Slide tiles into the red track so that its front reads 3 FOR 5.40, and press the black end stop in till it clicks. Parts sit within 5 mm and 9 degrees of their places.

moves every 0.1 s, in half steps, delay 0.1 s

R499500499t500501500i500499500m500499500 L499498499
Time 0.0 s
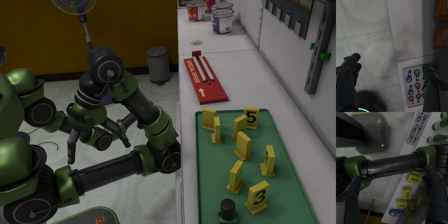C534 R445615376500600500592500539126t500425646i512574647m488574647e486640395 L473761563513599507595490471126t500575645i512426647m488426647e394706497

R493500510500502506500t500509500i500491500m500491500 L497498500
R486502528500504514500t500512500i500488500m500488500 L493498504500498500500
R474504554498508524500t500511500i500489500m500489500 L489498511
R463508576497512534500t500510499i500490499m500490499 L483498517500496500500
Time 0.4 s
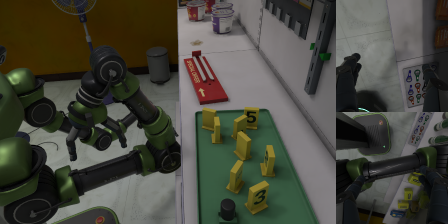C534 R443615380493600500593506537109t500436646i512562647m488562647e484643399 L473761563513599507595490471126t500575645i512426647m488426647e394706498

R455510592497516540500t500511500i500489500m500489500 L477498522500494500500
R452514600498518544500t500511500i500489500m500489500 L471498528500492500500
R454518601500522542500t500512500i500488500m500488500 L469498531500492500500
R455524603498526541500t500511500i500489500m500489500 L467498529500492500500
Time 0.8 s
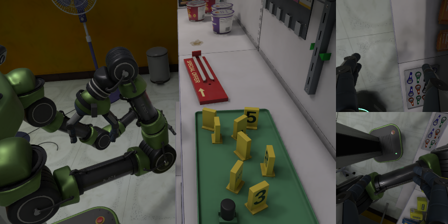C534 R435618397470595499592529527083t500449646i512550647m488550647e475654407 L468761568512599507596490475126t500575645i512426647m488426647e392705499

R461532603501532538500t500511500i500489500m500489500 L469496528500492500500
R467540600504536535500t500511500i500488500m500488500 L473496524500492500500
R478548595507538530500t500512500i500488500m500488500 L477496520
R487554586510542524500t500512500i500488500m500488500 L483498514503496500500
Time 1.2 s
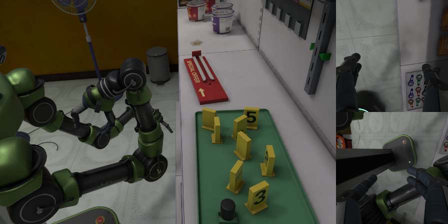C534 R429623414451587507587548510056t500462646i512536647m488536647e467669409 L464761572512599508597490479126t500575645i512426647m488426647e391705500

R494562579511544520500t500512500i500488500m500488500 L489498508
R499568574513546518500t500503500i500499500m500499500
R502572568511546517500t500511497i500492498m500492498
R504576561513546516500t500505500i500495500m500495500
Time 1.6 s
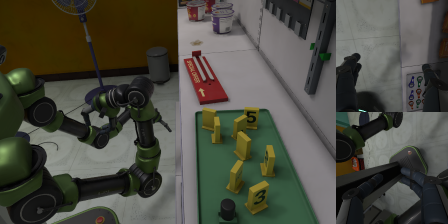C534 R428634428445580524581558492038t500472645i512528647m488528647e461684403 L462761573512599509597490480126t500575645i512426647m488426647e390706500

R504578555513546516500t500510497i500492498m500492498
R504582550513546516500t500519493i500484496m500484496
R505582545511544517500t500503499i500497499m500497499
R507584541511544517500t500509497i500492498m500492498
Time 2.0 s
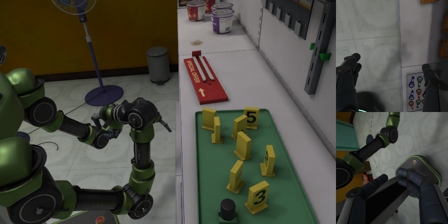C534 R428648438447573543571566476009t500488641i512515644m488515644e450700392 L462761573512599509597490480126t500575645i512426647m488426647e390706500

R511584537510544518500t500489505i500507503m500507503
R518584533510544518500
R527586530508544520500
R534586529508544520500t500496501
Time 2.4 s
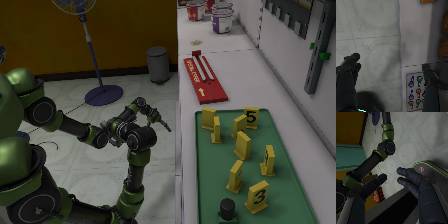C534 R431662444452564560555575463025t500479645i512521647m488521647e434714378 L462761573512599509597490480126t500575645i512426647m488426647e390706500

R541588527508544520500
R544590524508544520500
R546594522508544520500
R549596519508544520500
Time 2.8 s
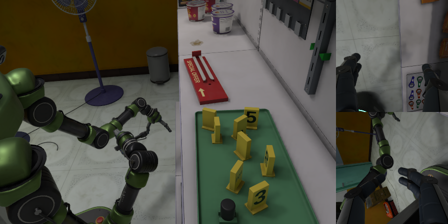C534 R439677450462556574535582456027t500477645i512521647m488521647e417721364 L462761573512599509597490480126t500575645i512426647m488426647e390706500

R548596517508544520500
R548596517508544520500
R545594517508544520500
R542592517508544520500
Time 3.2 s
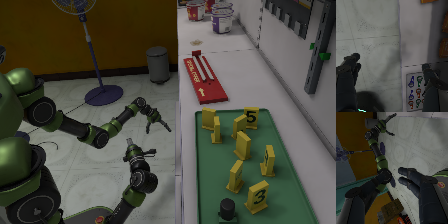C534 R447693453475548584513588454027t500477645i512521647m488521647e402722354 L462761573512599509597490480126t500575645i512426647m488426647e390706501

R541592516507544518500
R539590514507546518500
R539588512504546518500
R540586509504546518500
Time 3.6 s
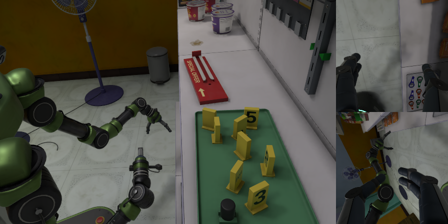C534 R455708457493543590491590457027t500477645i512521647m488521647e393722346 L462761573512599509597490480126t500575645i512426647m488426647e390705501

R535578507501540516500
R530566504500534514500
R521544502499524510500
R510524499
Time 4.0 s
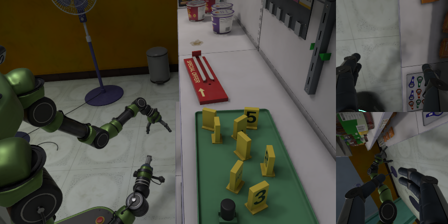C534 R460719458507543590475588460027t500477645i512521647m488521647e389721342 L462761573512599509597490480126t500575645i512426647m488426647e390705501

hold
hold
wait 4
R499494499 L500496497
L499494496
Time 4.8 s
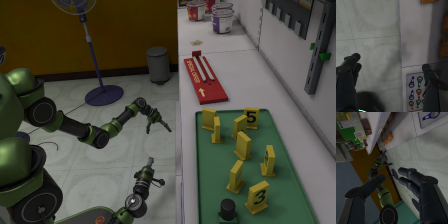C534 R461721458509543590473588461027t500477645i512521647m488521647e389721341 L462761573512599509597490480126t500575645i512426647m488426647e390705501

hold
L499496499
hold
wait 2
R499496499 L499494499
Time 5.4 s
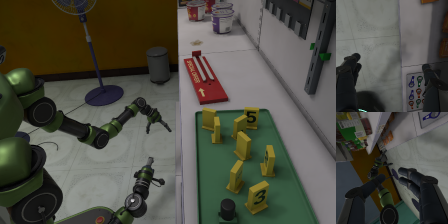C534 R461720458509543590473588461027t500477645i512521647m488521647e389721341 L462761573512599509597490480126t500575645i512426647m488426647e390706500

R499488499e500490500 L499488499e501488501
R499480499e500480500 L499480499e501480501
R499472499e500470500 L500470500e501470501
R499466499e501464501 L500464500e501462501
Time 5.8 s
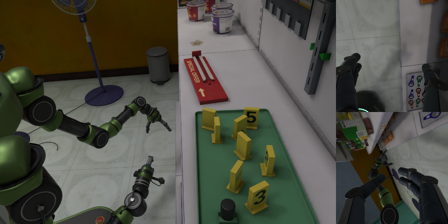C534 R461717458509543590473588461027t500477645i512521647m488521647e389718341 L462758573512599509597490480126t500575645i512426647m488426647e390703500

R500456500e501458501 L500456500e501456501
R500448500e501452501 L500448497e501450501
R500440500e501448501 L500440497e501446501
R499434499e501446501 L500432497e501444501
